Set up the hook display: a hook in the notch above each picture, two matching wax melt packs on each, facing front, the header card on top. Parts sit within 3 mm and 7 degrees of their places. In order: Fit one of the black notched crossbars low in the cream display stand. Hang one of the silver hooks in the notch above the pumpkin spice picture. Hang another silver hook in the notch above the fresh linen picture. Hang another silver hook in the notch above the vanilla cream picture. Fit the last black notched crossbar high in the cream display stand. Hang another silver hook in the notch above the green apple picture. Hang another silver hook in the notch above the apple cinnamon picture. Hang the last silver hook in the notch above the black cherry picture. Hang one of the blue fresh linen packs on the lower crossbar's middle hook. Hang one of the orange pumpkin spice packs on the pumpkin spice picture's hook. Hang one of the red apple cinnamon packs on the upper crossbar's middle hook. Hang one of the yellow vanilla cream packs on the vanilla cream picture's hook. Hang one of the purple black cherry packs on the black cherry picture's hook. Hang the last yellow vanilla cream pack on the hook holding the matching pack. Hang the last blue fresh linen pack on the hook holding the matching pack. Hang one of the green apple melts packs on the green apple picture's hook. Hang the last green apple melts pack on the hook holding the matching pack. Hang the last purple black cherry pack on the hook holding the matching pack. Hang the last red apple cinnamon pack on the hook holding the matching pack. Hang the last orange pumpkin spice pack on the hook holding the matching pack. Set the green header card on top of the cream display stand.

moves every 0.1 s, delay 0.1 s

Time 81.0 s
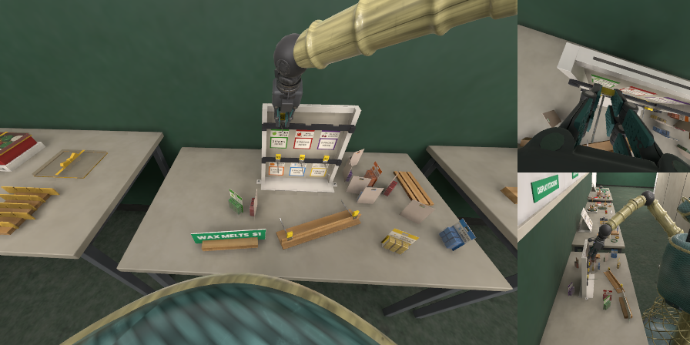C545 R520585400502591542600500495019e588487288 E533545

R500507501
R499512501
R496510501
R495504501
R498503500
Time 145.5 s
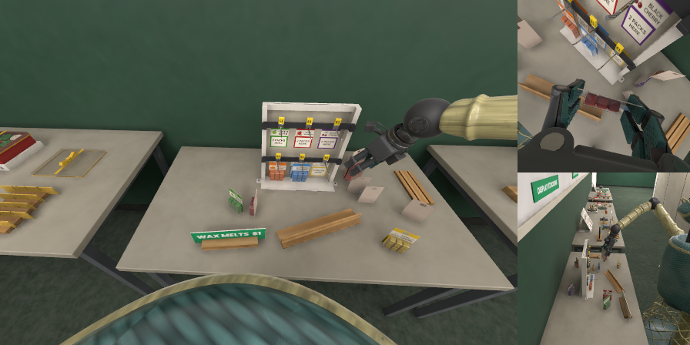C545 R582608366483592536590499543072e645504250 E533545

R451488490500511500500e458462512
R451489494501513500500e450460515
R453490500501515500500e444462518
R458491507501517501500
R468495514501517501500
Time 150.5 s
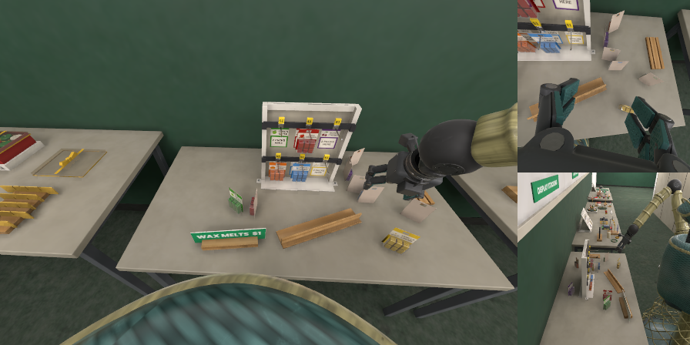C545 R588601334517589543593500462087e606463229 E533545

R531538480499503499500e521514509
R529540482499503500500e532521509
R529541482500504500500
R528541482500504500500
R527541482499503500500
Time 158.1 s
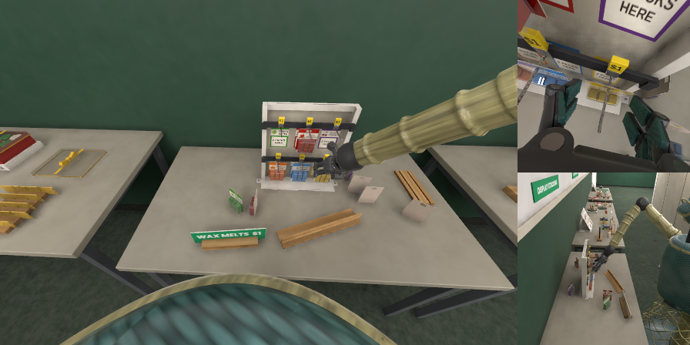C545 R569639388503582557600500495080e607499289 E533545

R504478471492501495507e439450486
R509479483492498495500e435456489
R517479493494496495500e461472487
R522480498495495496500e505489483
R524480506496492498500e548506479
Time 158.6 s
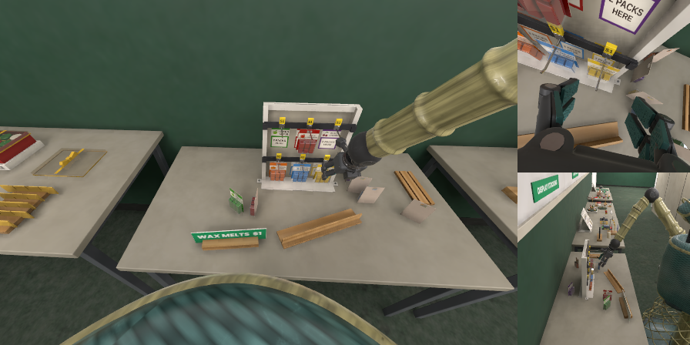C545 R574626376508587548600492498087e588478279 E533545

R528478517499489500500e573521477
R532481523500486501500e582535477
R533486527501483502500e581548480
R531491528501481502500e576558484
R528498528500479502500
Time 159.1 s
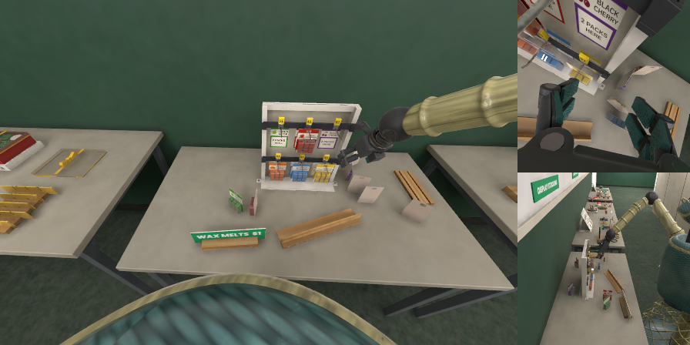C545 R589616385497588547597492521087e624492267 E533545

R526505526500477502500
R524511525499475501500
R521515524498473501500
R518519523498471500500
R517524523498469499500e506559526
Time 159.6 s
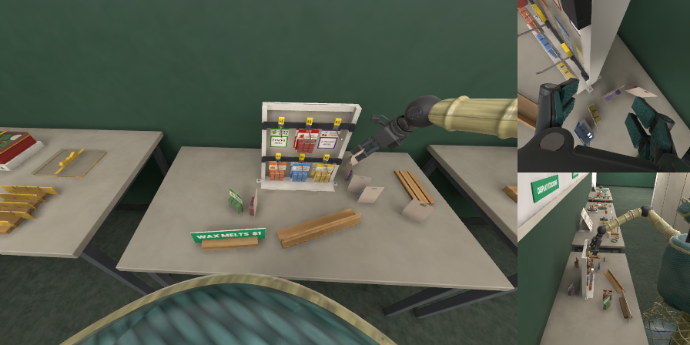C545 R605620400473589536575497566087e651535270 E533545

R516527523497468498500e495554533
R514530522497469497500
R510529520498471497500
R506527515499477497500
R502523511499484497500
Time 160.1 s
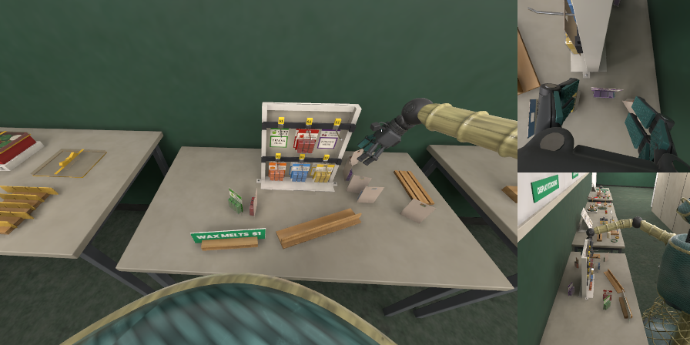C545 R613634410462592513531500595087e646556286 E533545

R499518506500491498500
R496513503
hold
R499501500500500499500
hold
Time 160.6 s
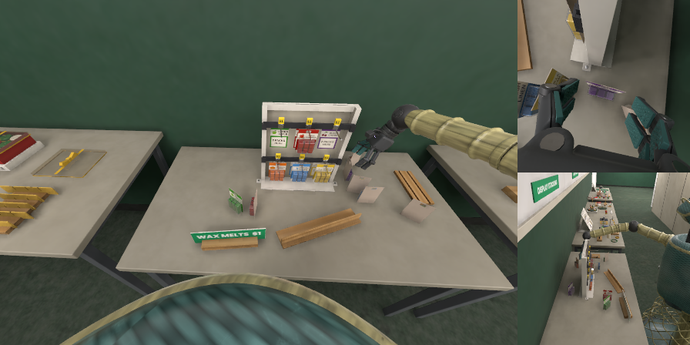C545 R613643413462592506516500599087e641563293 E533545

hold
R497508500
R494517500e500512501
R491525501
R492527500500501500500
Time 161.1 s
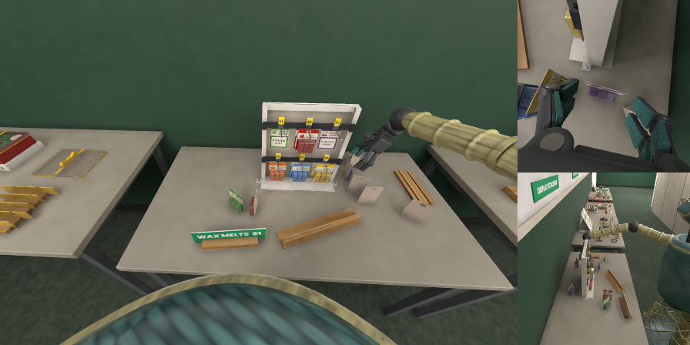C545 R612647413463593506516500599087e641565294 E533545

R494520500
R496512500
R498506500
R499502500
hold
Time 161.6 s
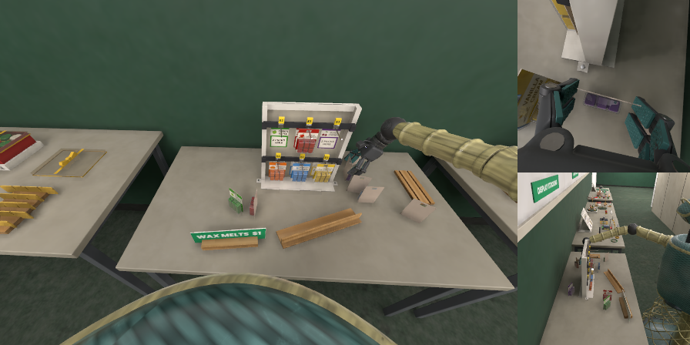C545 R609656414463593506517500599087e640569295 E533545

R499499500500500500482
hold
hold
hold
R500494500
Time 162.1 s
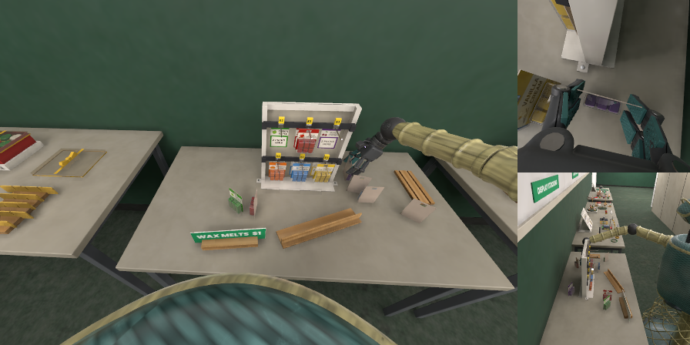C545 R609656414463593506517500599072e640569295 E533545

R500484500
R501471498
R501459494500501499500e507478491
R500452489499503499500
R497452483499506500500
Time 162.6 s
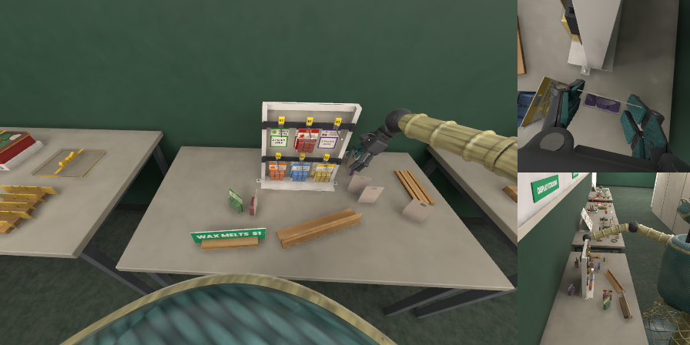C545 R609645412463593506517500598072e641562292 E533545

R493456477499510501500
R489461471500514501500e519467467
R487467468500516501500e519469464
R486474467500517501500e516469464
R485480467500517501500
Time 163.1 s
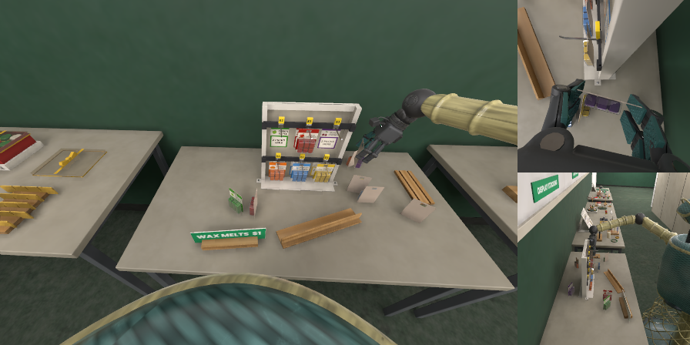C545 R604620398466593515541500591072e652540272 E533545

R484484467500517502500
R485486467500517502500
R485488468500517501500e503472472
R484490470500518501500e500472475
R483491472500518501500e496470477
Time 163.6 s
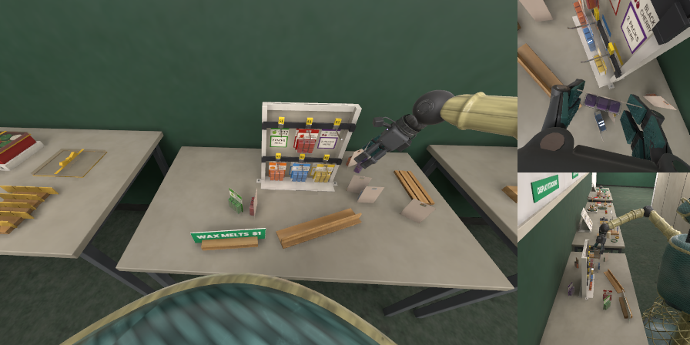C545 R596613381470592526566500575072e654526258 E533545

R483490474500517501500
R483490477500517501500
R482490480500517500500
R481491484500517500500
R481491487500518500500e472462498
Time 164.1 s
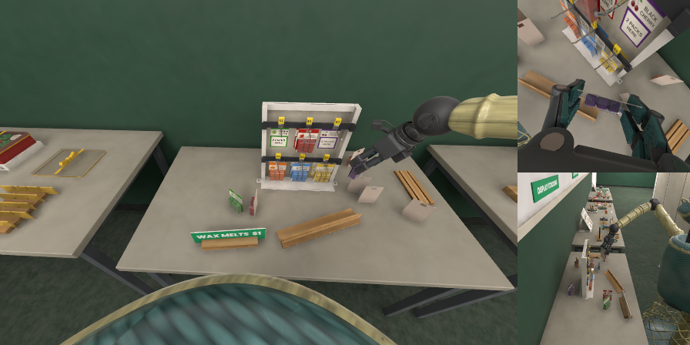C545 R586607367481591537589500545072e645502248 E533545

R481491490500518500500
R481491495500517500500
R478491500500517500500
R478492506500517500500e454468515
R480493510500516500500e456475517
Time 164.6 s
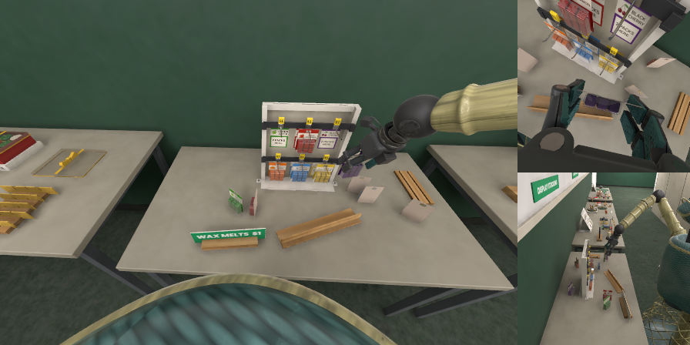C545 R576603364493591542599501516072e628485250 E533545

R484495515500513500500e463483518
R489498519500508499500e475494519
R494500520500504500500e487501517
R498501516e495504513
R500500510e499504507
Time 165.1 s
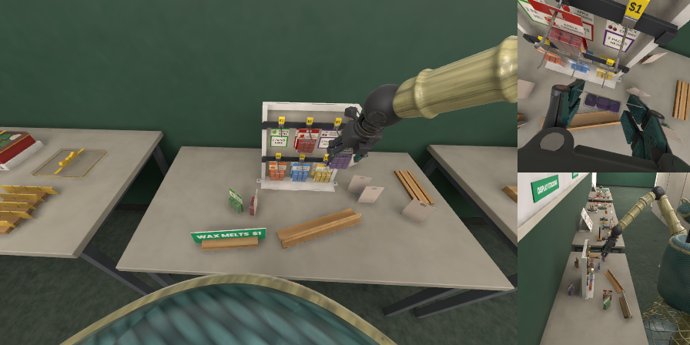C545 R568601373501591542600500496072e611478261 E533545

Re500502503
R500500501
R500500500
hold
R500500503
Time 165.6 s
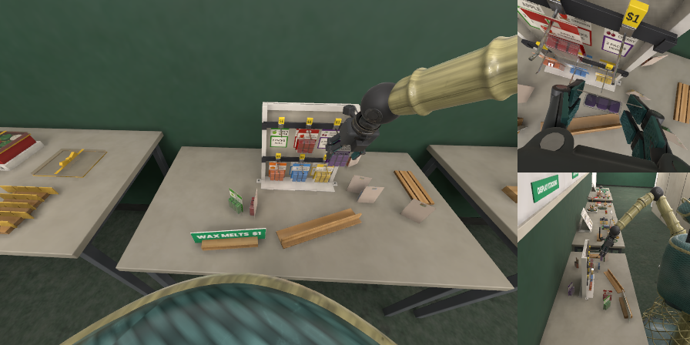C545 R568601375501591542600501496072e611479262 E533545

R501500510500501499500e500504507
R501502514
R502504516501500500500
R501504517502500500500
R501503521503500500500
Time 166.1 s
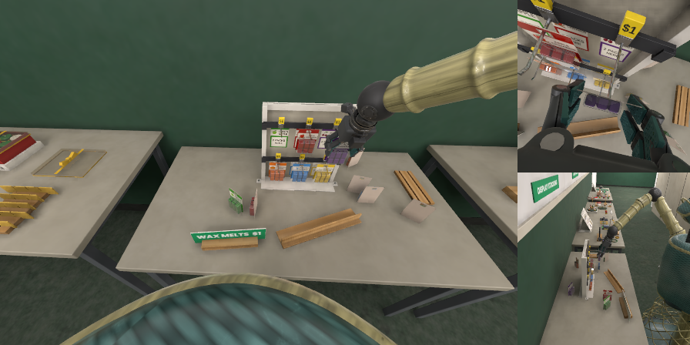C545 R569603381502590543600500495072e610482268 E533545

R501501525504500500500
R500501526504500500500e494507514
R500502521504500500500e495506512
R500502514e494503508
R500502507502500500500e495501505
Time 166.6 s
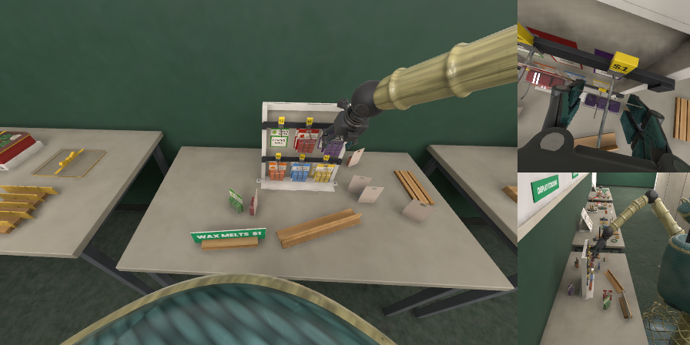C545 R569604394502588548600501495072e607485274 E533545

Re497500502
hold
hold
R500500500500500499508
hold
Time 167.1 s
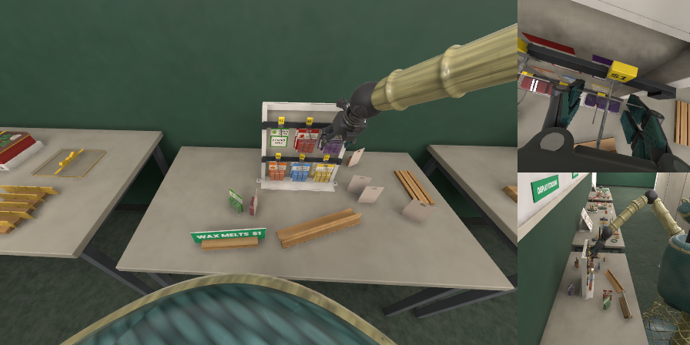C545 R569604395502587549600500495072e606485275 E533545

R499500500500500500500
hold
R500495497
R500486491
R499477482e508488478
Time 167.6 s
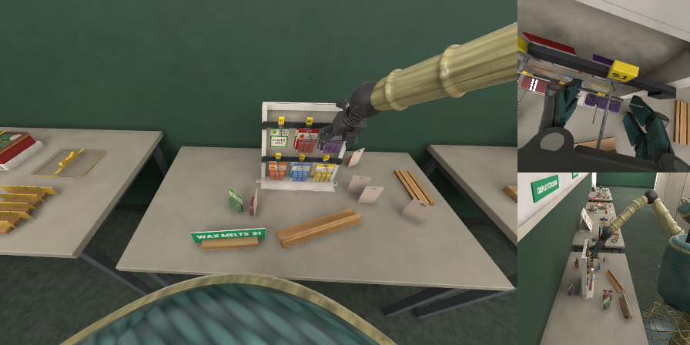C545 R569604394502587549600500495080e606485274 E533545

R499474471e510484470
R501477469500497500500e515488467
R502483474500491500500e526499470
R507488479499484500507e545516472
R514492482498476500500
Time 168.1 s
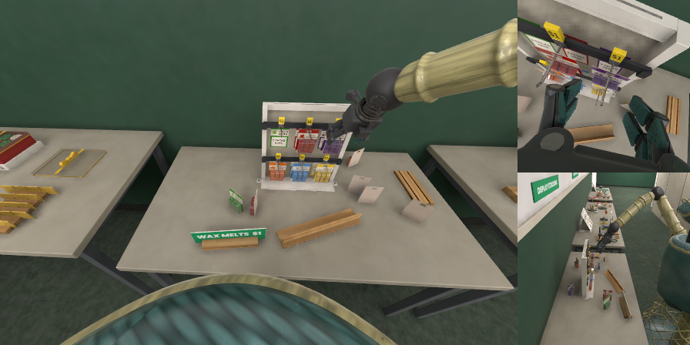C545 R570592381500586550600500501080e614479259 E533545

R518495485499470500500
R520499490499468500500
R520503496499467500500e559565490
R520507501499467500500e548565498
R522510505500467501500
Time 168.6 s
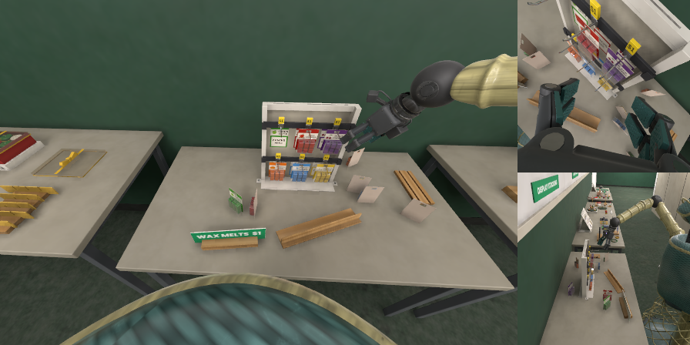C545 R580589374473588540582499558087e651511248 E533545

R522512508500467501500
R521514510500467500500
R521515512500467499500e507541524
R521517513500467499500e501538529
R520519514500468499500e495532532
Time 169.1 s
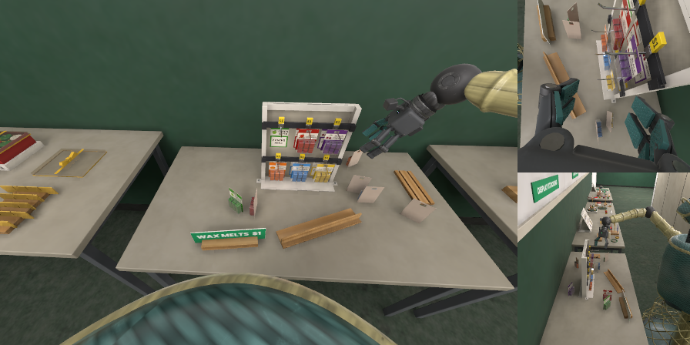C545 R593597379455588516531499595087e659537259 E533545

R517521515500468499500e489528537
R515522516500468499500e485525538
R514524516500468499500
R514526515500467499500
R513528515501467499500
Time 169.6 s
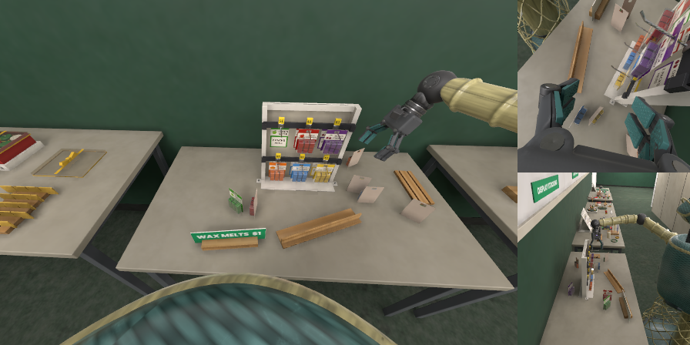C545 R603609387455588486470499595087e650551279 E533545

R512529516501468498500e473519538
R511531517501467498500e470521538
R509532517501467498500e468519537
R508533517501468498500e467517534
R507533517501469498500e467519531
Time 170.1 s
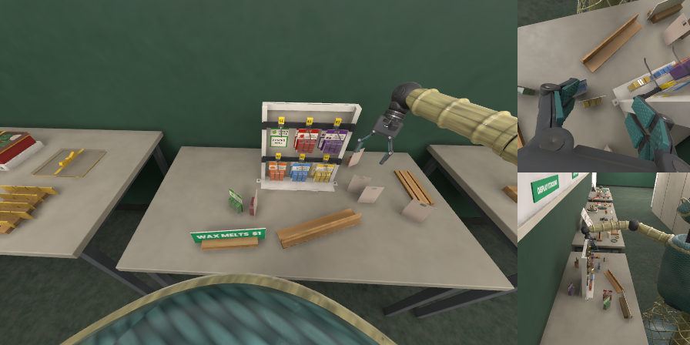C545 R609626395471588463419498559087e634562299 E533545

R505531514501473498500
R503529509501479498500
R501524504501486498500
R499517499
R499510497501498498500
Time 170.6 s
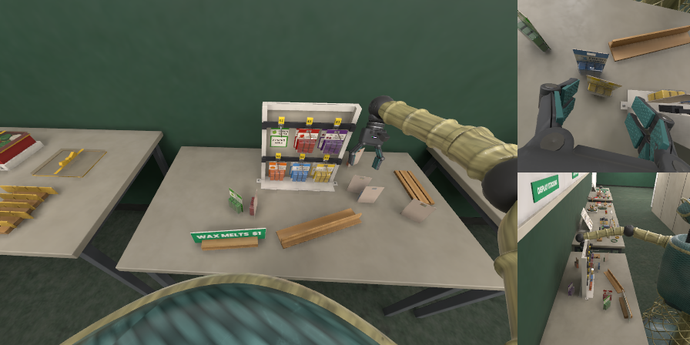C545 R611642400488589455403499523087e625569308 E533545

R500504498
hold
hold
R499508495500501500500
R499517490
